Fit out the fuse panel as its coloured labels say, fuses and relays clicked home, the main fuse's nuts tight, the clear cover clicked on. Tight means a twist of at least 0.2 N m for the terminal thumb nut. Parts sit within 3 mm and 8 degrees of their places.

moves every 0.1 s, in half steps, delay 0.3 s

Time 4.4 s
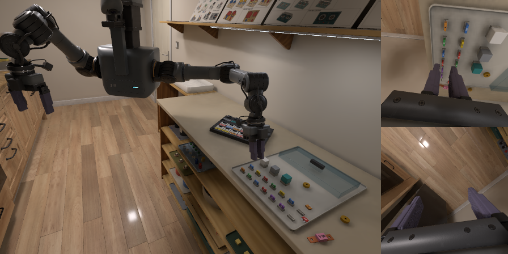C528 R365575407500600500599500487094e338504479 L576614401515592463592501539022e550552498

L515514493495496497500
L503504495
hold
hold
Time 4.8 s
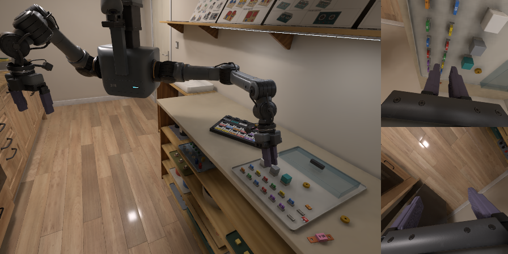C528 R364574407500600500599500487094e339504479 L584618399520589459590500545022e550553497

L498524499500498500500e502514497
L498550499e502522494
L499562502502498501500
L498558499500498500500
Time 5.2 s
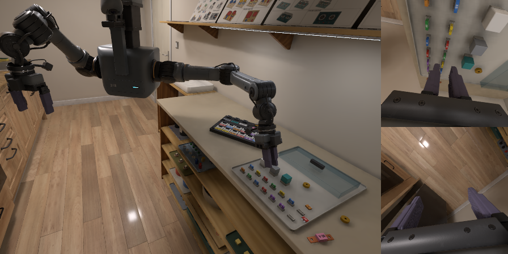C528 R365574407500600500599500487094e338503479 L584620398520589459589500545022e550555497

L500550497
L500540500
L502522501
L500506500
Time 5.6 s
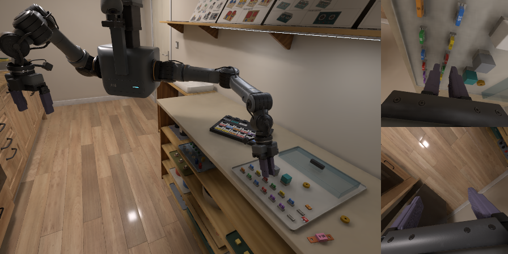C528 R365575407500600500599500487094e338503479 L584633398521589460589500546022e550558496

hold
L500500500500500500478
hold
hold
hold
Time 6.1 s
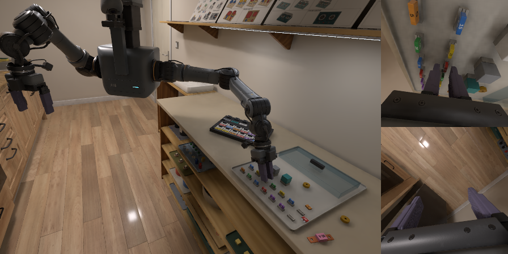C528 R365575407500600500599500487094e338503479 L584636398521589460589500546022e550558496

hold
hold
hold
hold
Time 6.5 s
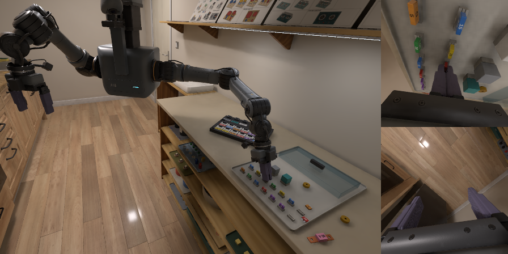C528 R365575407500600500599500487094e338503479 L584636398521589460589500546005e550558496

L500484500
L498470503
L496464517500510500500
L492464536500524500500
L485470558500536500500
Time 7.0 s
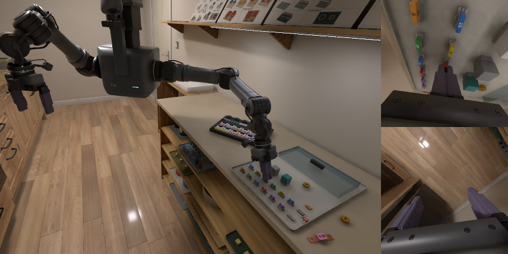C528 R365574407500600500599500487094e338503479 L584633398521589460589500546005e550558497

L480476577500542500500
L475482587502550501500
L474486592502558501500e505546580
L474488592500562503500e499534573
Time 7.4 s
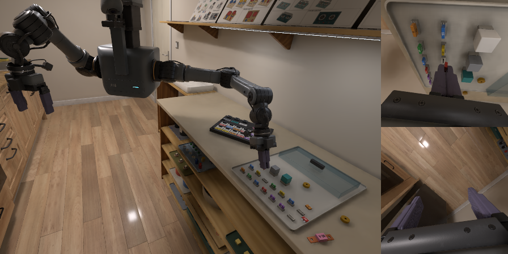C528 R365575407500600500599500487094e338503479 L581626410511589456597499523005e554563512

L474492595500562503500e500506566
L475494597502560501500e498490562
L474494599502560501500e498474558
L474494599502562501500e495462553
